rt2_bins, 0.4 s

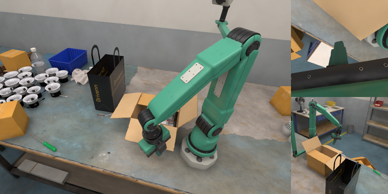R 185 140 908, -20 -15 -97, -59 -77 25, 0. Camera 167 494 1472, 17 -76 -63, -97 -24 3

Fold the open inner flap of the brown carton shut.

0 111 118 80 113 132 100 255
